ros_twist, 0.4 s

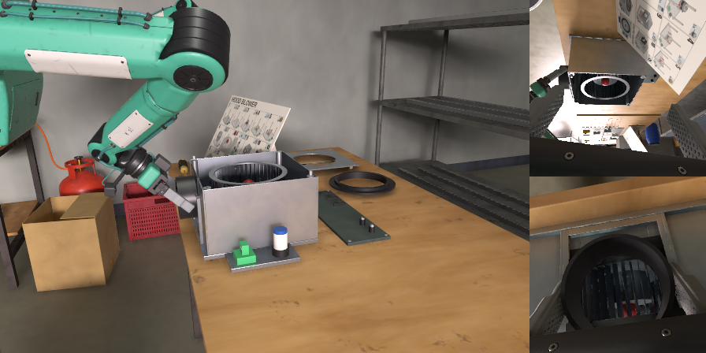R 447 -59 101, 71 0 -71, -1 100 0, 99. L 575 337 384, 14 -59 -79, 99 1 16, 110. Base. Camera 385 -984 439, 26 92 -30, 96 -28 -3

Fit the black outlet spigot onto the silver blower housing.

right_twist: {linear: {x: 0.000, y: -0.002, z: -0.041}, angular: {x: 0.00, y: 0.00, z: 0.00}}
right_gripper: {position: 0.090}
left_twist: {linear: {x: 0.000, y: 0.000, z: 0.000}, angular: {x: 0.00, y: 0.00, z: 0.00}}
left_gripper: {position: 0.110}
cmd_vel: {linear: {x: 0.000, y: 0.000}, angular: {z: 0.000}}
